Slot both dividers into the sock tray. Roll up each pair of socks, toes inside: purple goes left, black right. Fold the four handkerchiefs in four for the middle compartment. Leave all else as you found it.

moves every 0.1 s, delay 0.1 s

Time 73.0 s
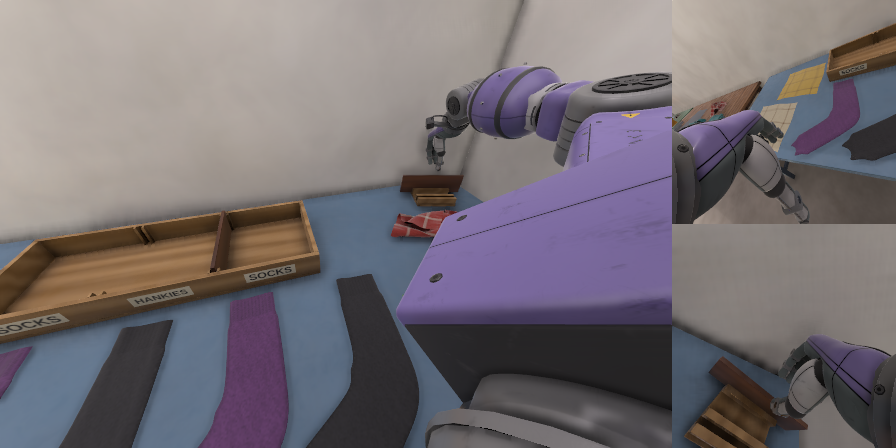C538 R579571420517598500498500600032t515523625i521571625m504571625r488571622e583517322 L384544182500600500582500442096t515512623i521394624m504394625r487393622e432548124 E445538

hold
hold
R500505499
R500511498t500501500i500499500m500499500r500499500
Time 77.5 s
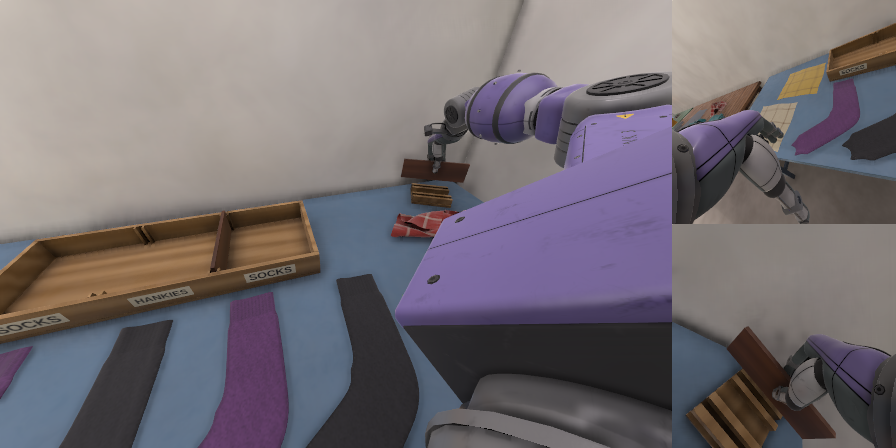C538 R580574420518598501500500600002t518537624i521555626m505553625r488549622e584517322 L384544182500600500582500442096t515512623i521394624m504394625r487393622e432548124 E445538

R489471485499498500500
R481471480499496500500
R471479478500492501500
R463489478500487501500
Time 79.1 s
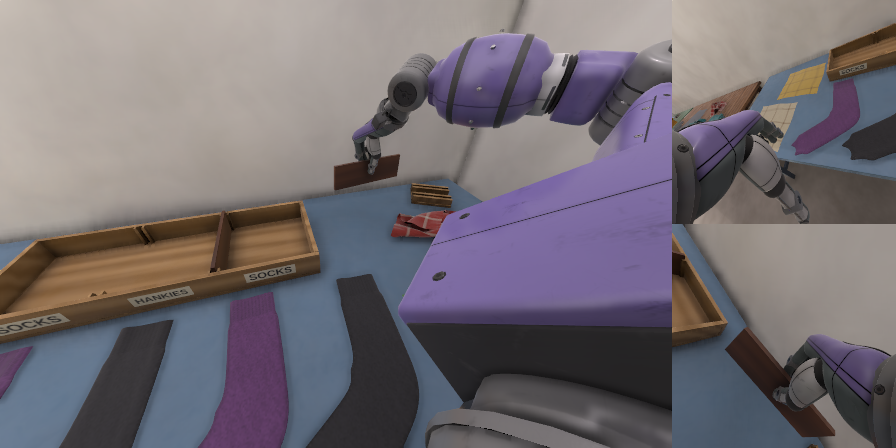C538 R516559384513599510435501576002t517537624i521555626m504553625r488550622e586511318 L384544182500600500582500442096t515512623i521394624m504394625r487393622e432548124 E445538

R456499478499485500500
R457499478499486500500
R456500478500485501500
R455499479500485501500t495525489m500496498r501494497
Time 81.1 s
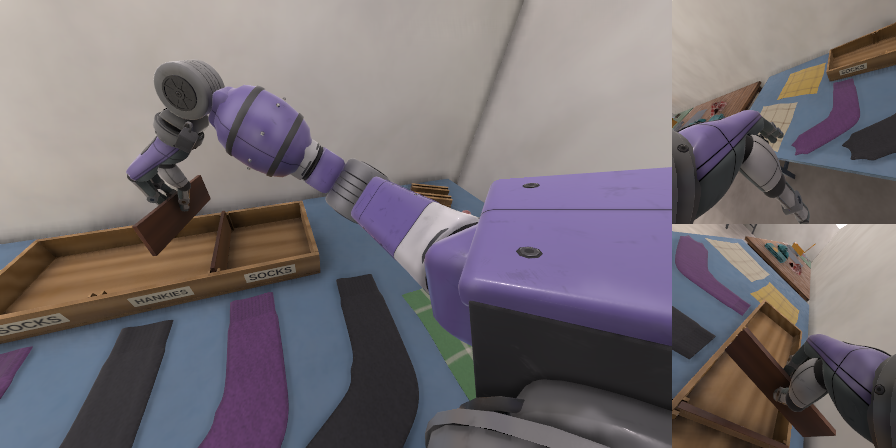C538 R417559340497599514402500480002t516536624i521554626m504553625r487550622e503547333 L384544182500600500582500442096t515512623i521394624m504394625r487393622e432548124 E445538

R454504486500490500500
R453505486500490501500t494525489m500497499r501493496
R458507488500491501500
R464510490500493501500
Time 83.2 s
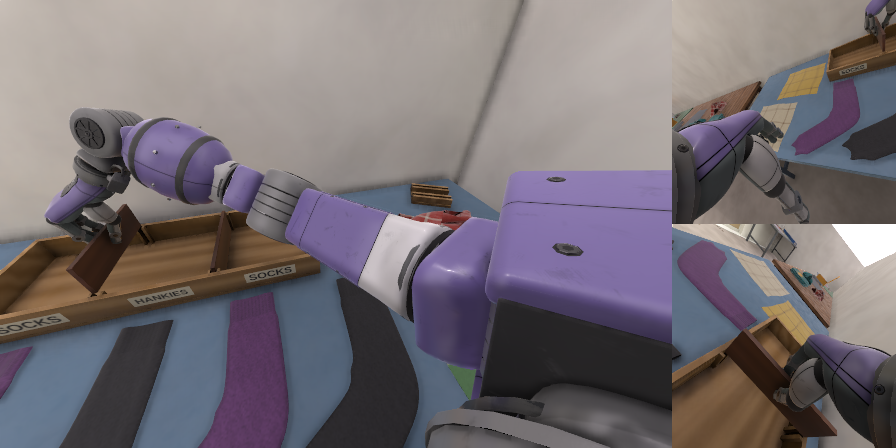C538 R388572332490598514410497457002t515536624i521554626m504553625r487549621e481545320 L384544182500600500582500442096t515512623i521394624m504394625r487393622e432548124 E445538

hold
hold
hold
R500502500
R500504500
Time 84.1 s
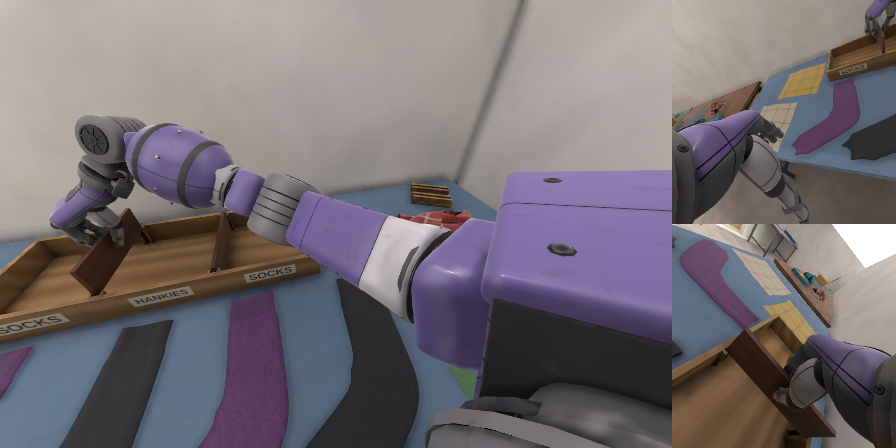C538 R388575332490598514410497456002t515536624i521554626m504553625r487549621e482547320 L384544182500600500582500442096t515512623i521394624m504394625r487393622e432548124 E445538

R500505500i498481491m500498499r502493496
R500505500
R500505500
R501505500
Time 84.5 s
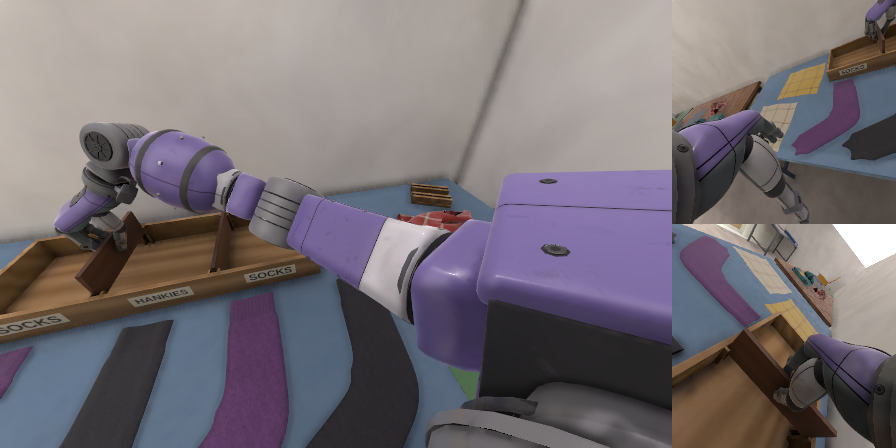C538 R388577332490598514410497456002t515536624i522554626m504553625r487549621e482548319 L384544182500600500582500442096t515512623i521394624m504394625r487393622e432548124 E445538

R501505500
R500506500
R500506500e502500502
R500505500
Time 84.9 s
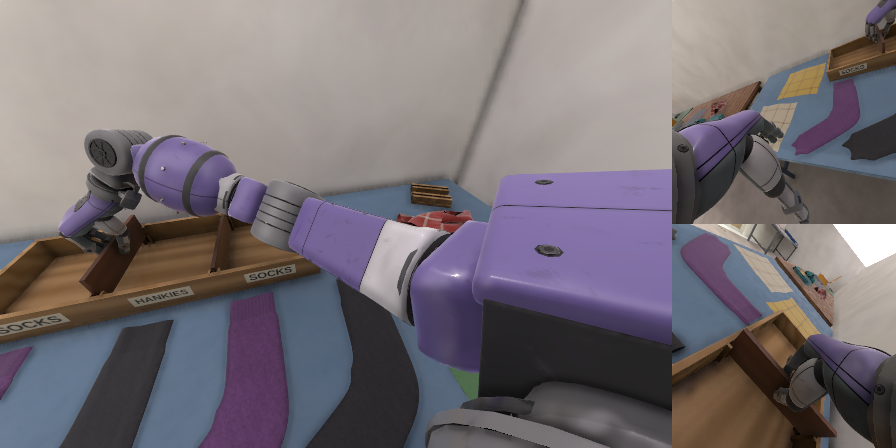C538 R388580332490598514410497456002t515536624i522554626m504553625r487549621e482549320 L384544182500600500582500442096t515512623i521394624m504394625r487393622e432548124 E445538

R500504500
R500506500
R500506500
R500505500r502494497
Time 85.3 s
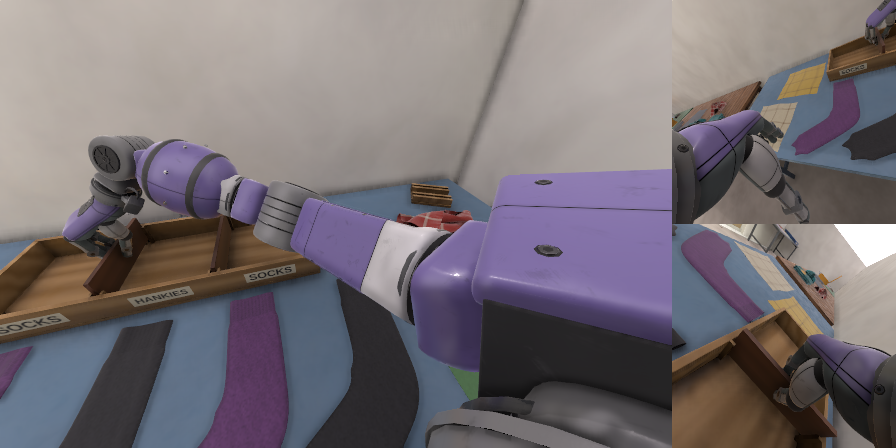C538 R388581332490598514410497456002t515536624i522554626m504553625r487549621e483549320 L384544182500600500582500442096t515512623i521394624m504394625r487393622e432548124 E445538

R500505500
R501505500
R501505500i497480490r501496497
R500506500
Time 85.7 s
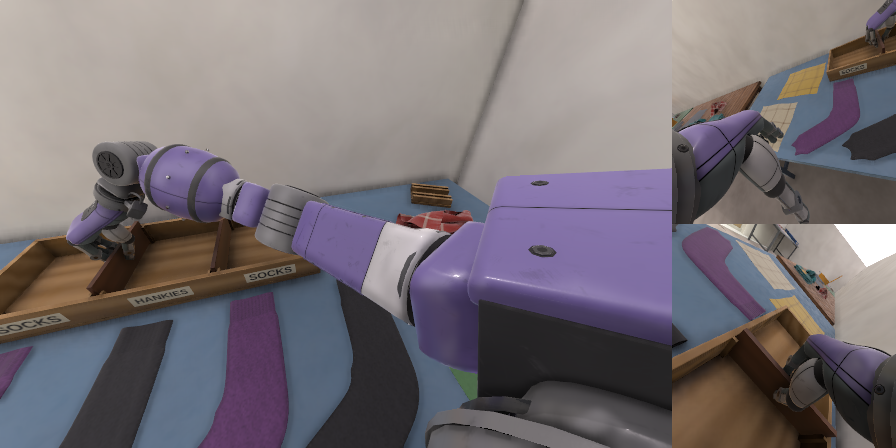C538 R388584332490598514410497456002t515536624i522554626m504553625r488549621e483551320 L384544182500600500582500442096t515512623i521394624m504394625r487393622e432548124 E445538

R500506500
R500505500r500497498
R501506500
R501507500
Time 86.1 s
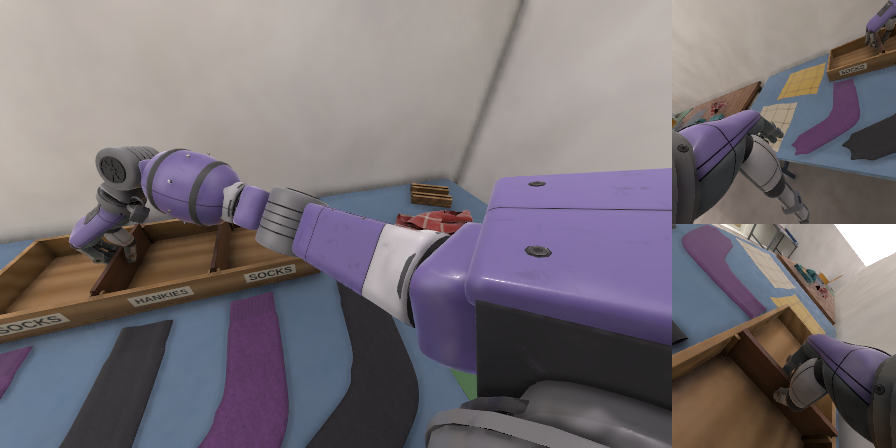C538 R388585332489598514410497457002t515536624i523554626m504553625r488550620e483552319 L384544182500600500582500442096t515512623i521394624m504394625r487393622e432548124 E445538

R500500501
hold
hold
hold
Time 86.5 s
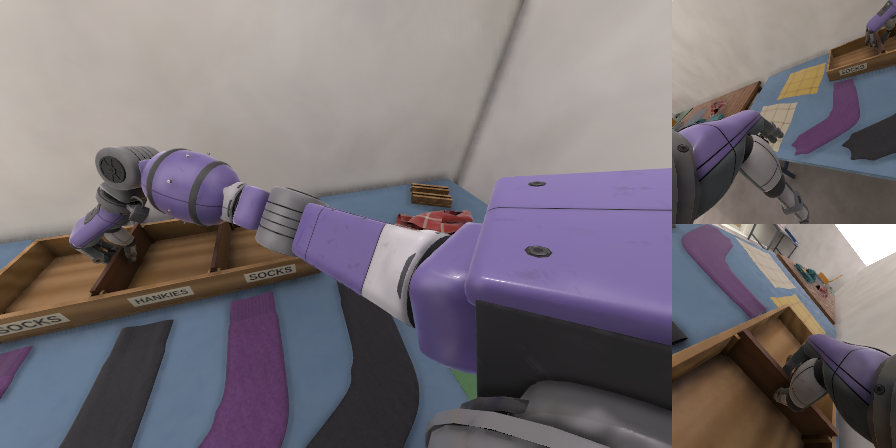C538 R388585332490598514410497457002t515536624i523554626m504553625r488550620e483551319 L384544182500600500582500442096t515512623i521394624m504394625r487393622e432548124 E445538

Rt497525489r500498499
R500500500
R501500500t498513496i498489496m500499500r500499499
Rt499500500i500499500m500499500r501500500
Rt500499500i500501500m500501500r500501500
Rt500499500i500501500m500502500r500501500
Rt500498499i500501499m500503499r500502500
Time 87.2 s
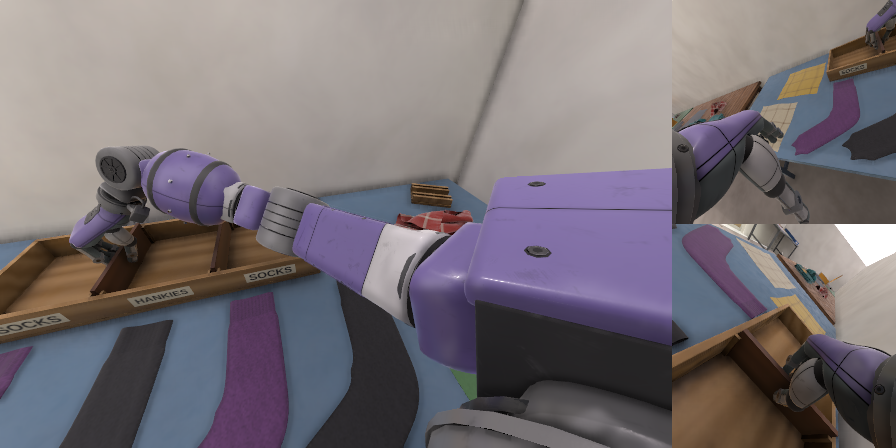C538 R388585332490598514410497456006t515534624i523556626m504554626r488551620e483552319 L384544182500600500582500442096t515512623i521394624m504394625r487393622e432548124 E445538

Rt500498499i500502499m500503499r500503500
Rt500492500i500510499m500510500r500510500
Rt500490501i499515499m500513501r500515501
Rt500493501i498510500r500513501
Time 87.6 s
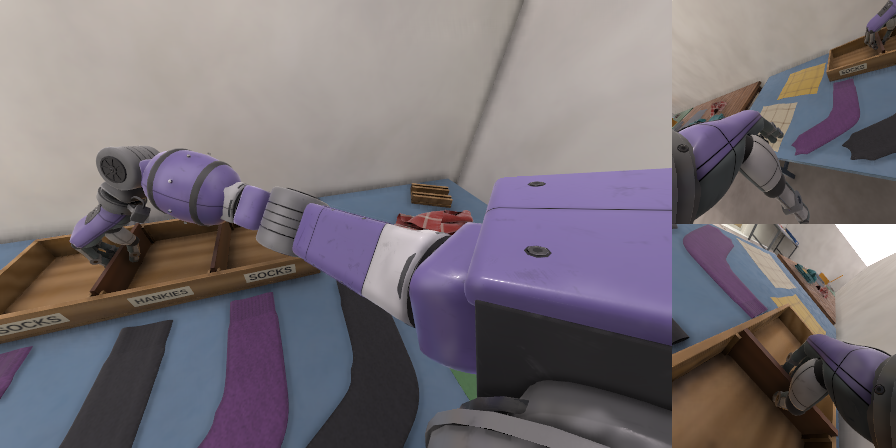C538 R388585332490598514410497456018t515529624i523563625m504561625r488558620e483552319 L384544182500600500582500442096t515512623i521394624m504394625r487393622e432548124 E445538

Ri498503500m500505500
hold
Rr499501500
Rt500501500
hold
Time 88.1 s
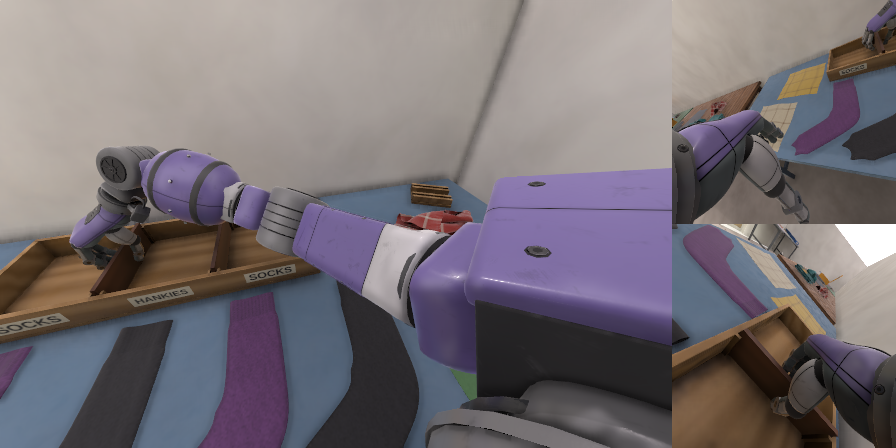C538 R388585332490598514410497456029t515524625i521569625m504569625r487569621e483552319 L384544182500600500582500442096t515512623i521394624m504394625r487393622e432548124 E445538

hold
R500490500t500499500m500501500r500501500 Lt500497501i500502501m500501500r500502500
R499479500t500498500i500502500m500502500r500502500 Lt500488503i500507502m500504501r500506500
R500467497500501500500 Lt500496501i500504501m500505500r500505500
R500464494500502500500r500502500 L501501501500501500500t500495500i500506500m500504500r500505500
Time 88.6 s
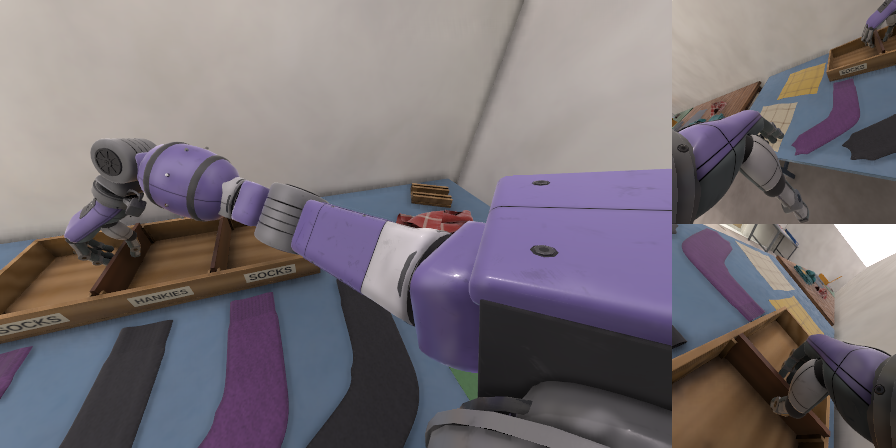C538 R388579332490598514410497456031t515524625i521570625m504570625r487570621e482548320 L384544182500600500582500442093t515505625i521399626m504396626r488397622e432548124 E445538

R501472493499506500500t500499500 L503503508500505500500m500504499r500505500
R501484493498510500500m500501500 L506506516500510500500t500497500i500504500m500505500r500505500
R500493494498513500500 L508508521500513500500t500498500i500503500m500505500r500504500
R500496495498514500500i500501500 L510509523500514500500t500495501i500503501m500502501r500504500
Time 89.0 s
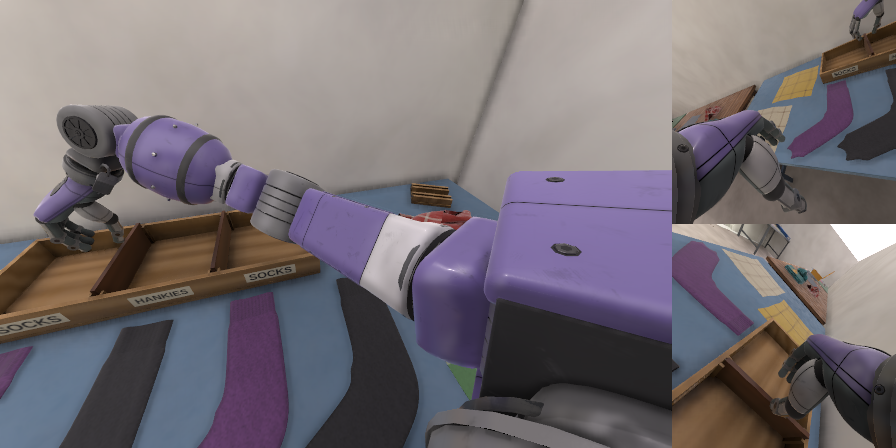C538 R388569329491599514406496467033t515523625i521571625m504571625r487572621e483546321 L386545187500600500575500434085t515503625i521404625m504402625r488403622e432547124 E445538

R501497495498515500500 L510510523500515500500t500479501i500511501m500505500
R501497495498515500500t500499500r500501500 L509510522500515500500t500497500i500504500r500504500
R500497494497515500500 L510510523501515500500t500502499i500501499m500504500
R500497494497515500500 L510509523501515500500t500501499i500499500m500502500r500505500
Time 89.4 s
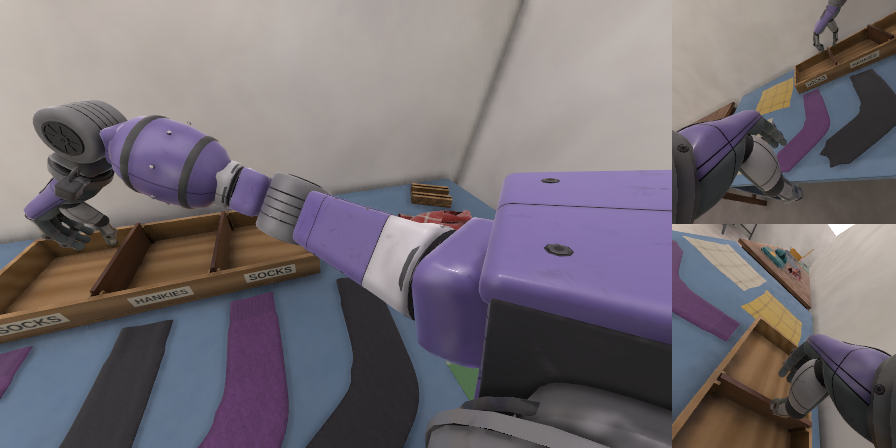C538 R389567326494599512401496489034t515522625i521572625m504572625r487572621e484547321 L390550197500600499559499419068t515492626i521412626m504407625r488408622e431545124 E445538

R500498493498515500500 L509509523501515500500t501481498i500509500m500506499r500503500
R501498493498515500500t500499500i500501500m500501500 L509509523500514500500t500499500i500503500m500504500r500504500
R501498493498515500500e499499499 L509510524500515500500t500503499i500501499m500504500
R501498493498514500500r500501500 L509509523501515500500t499506500i500500499m500502500r500502500
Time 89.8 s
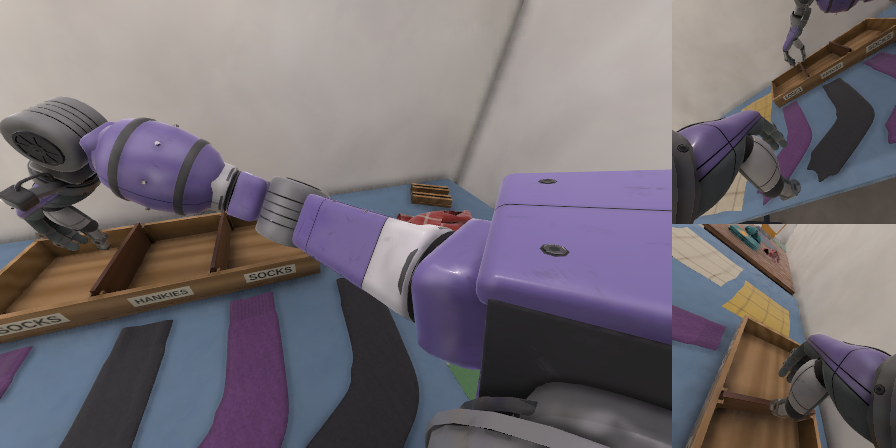C538 R389566323497599510401495512036t515521625i521572625m504572625r487573621e483548321 L394554207500600499539499408058t515487625i521415626m504412625r488412621e429537124 E445538

R501498493498515500500 L510509523501515500500t500497500i500501500m500501500r500503500
R501499493498515500500 L509509522500514500500t500486499i500506500m500503500r500505500
R501499492498515500500 L509510523500514500500t500498500i500503500m500505500
R501499492497514500500t501499500i500501500m500501500 L509509523501515499500t500491499i500507500r500505500
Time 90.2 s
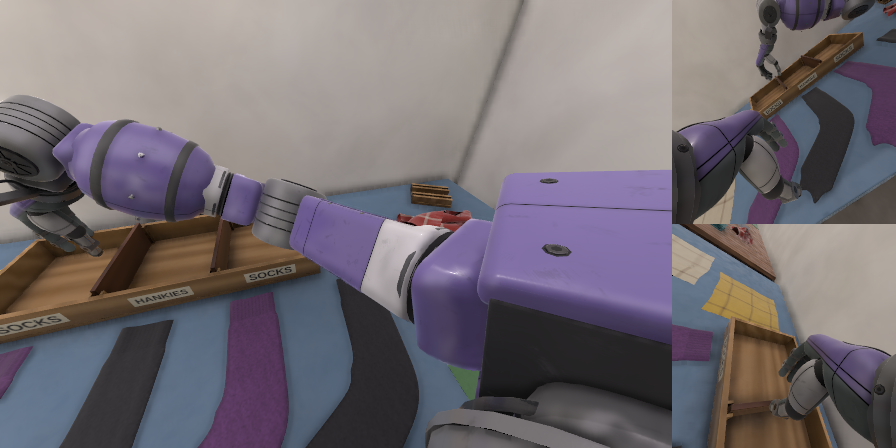C538 R390566320498600507406496534036t514521624i521573625m504573625r487574622e481548319 L398558217500600499518499402051t515483624i521418625m504415625r488417622e427521126 E445538

R501498492497515500500 L509509523501515499500t500503500i500502500m500502500r500502500
R500498492498515500500 L509509524501515500500t500500501i500503500m500505500r500504500
R500499492498515500500t500499500 L509510524501515500500t500499500i500502500m500501500
R501499493498514500500r500501500 L509509523500514500500t501489498i500506499m500503499r500504500
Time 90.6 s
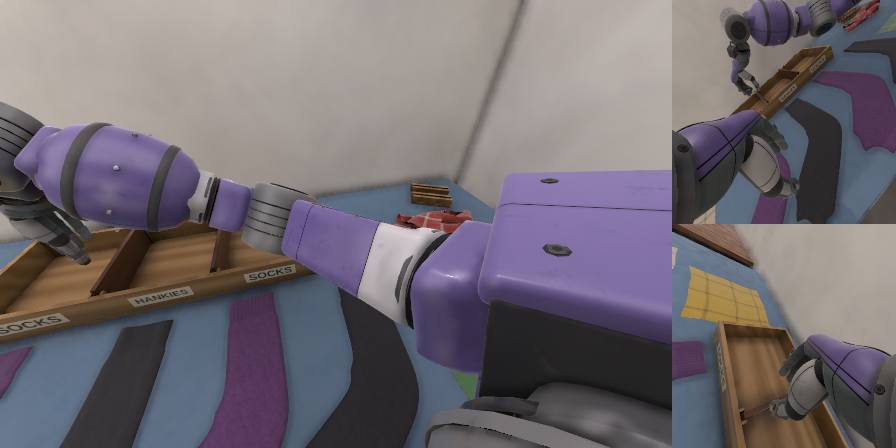C538 R390565317499600504417497555038t515520624i521574625m504574625r487574622e478548315 L403562228500600500494500400047t515483625i521422625m504421625r488421622e422506136 E445538

R501498493498513500500 L509508521500514500500t500499500i500503500m500504500
R501498494498512500500 L508508519501513500500t500494499i500504500m500503500r500503500
R500499495499510499500 L506507515501510500500t501486497i500509499m500506499
R500499497499507499500 L504504511501506500500t500503500i500499500m500502500
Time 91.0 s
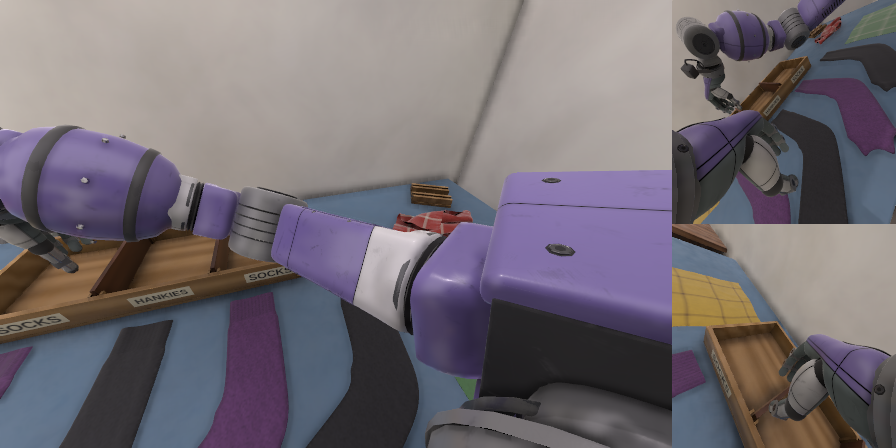C538 R390564314500600500429499570039t515520624i521574625m504574625r487574622e475547312 L406566236500600500474500403036t515476624i521427625m504424625r488425622e416502145 E445538

R501499497499504500500 L503502506
L501501501500501500500i500495501
hold
hold
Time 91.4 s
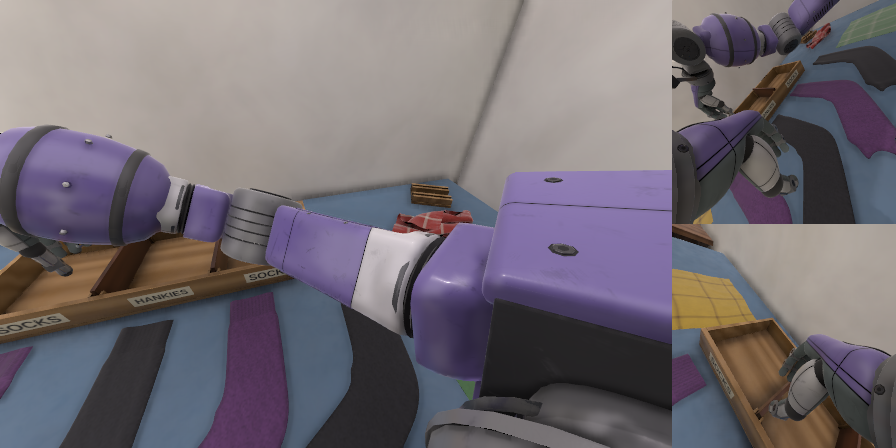C538 R391564313500600500433500574039t515520624i521574625m504574625r487575622e474547312 L407567239500600500470500405039t515480624i521426625m504426625r488425622e415502147 E445538

L500500500
B499502498
B498506494
B496510490
B495515487
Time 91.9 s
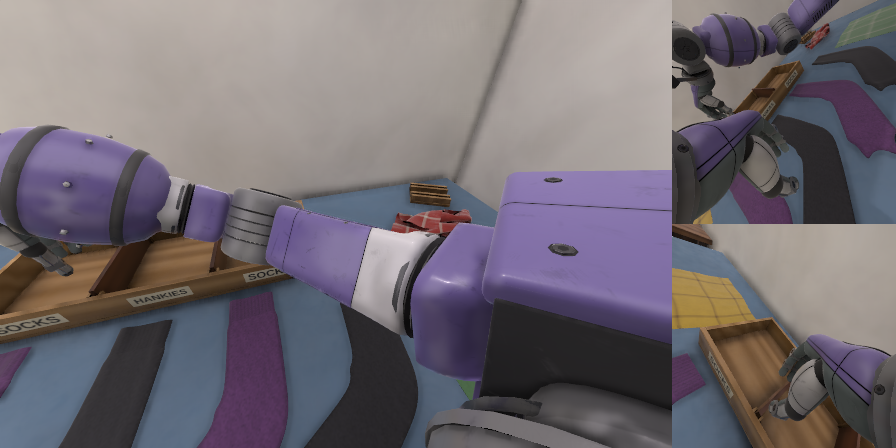C538 R391564313500600499433500574039t515520624i521574625m504574625r487575622e474547311 L407567239500600500470500404040t515481624i521426626m504426625r488425622e415502147 E445538

B493519483
R499500500 B492522479
B491525476
R500500500 B490528473
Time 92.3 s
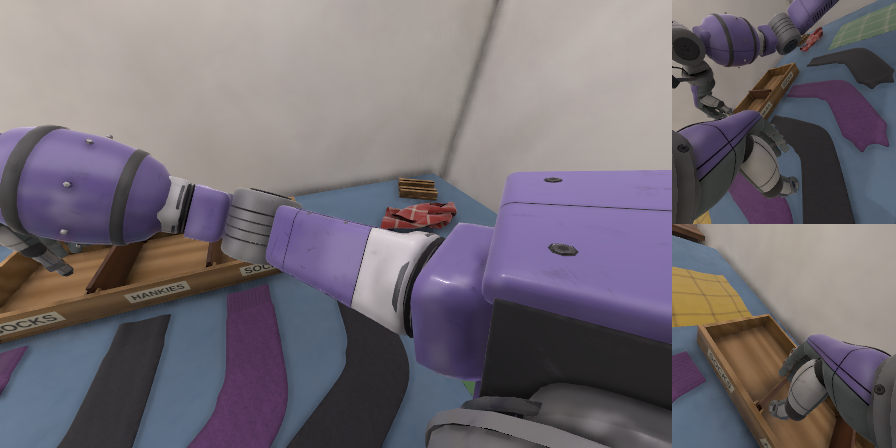C538 R391564313500600500433500574039t515520624i521574625m504574625r487575622e474547312 L407567239500600500470500404040t515481624i521426626m504426625r488425622e416502147 E445538

B489531470
B488534468
B487536467
B487537465
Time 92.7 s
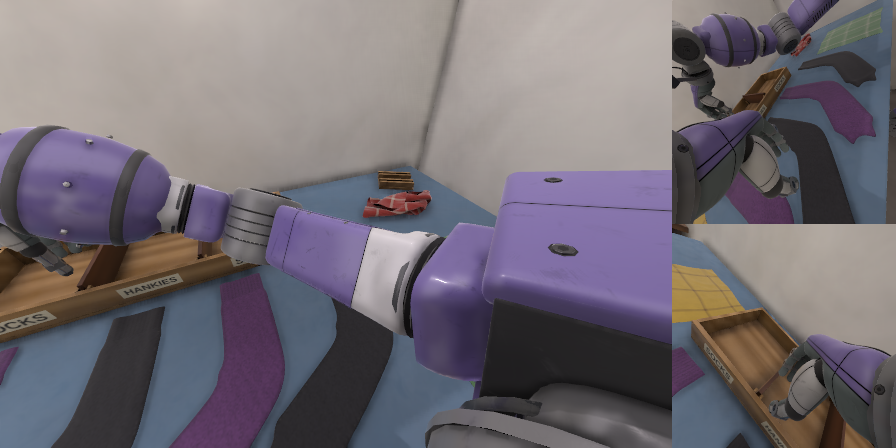C538 R391564313500600499433500574039t515520624i521574625m504574625r487575622e475547310 L407567239500600500470500404040t515481624i521426626m504426625r488425622e414502146 E445538

B487537465
B487538464
B487538464
B487537464
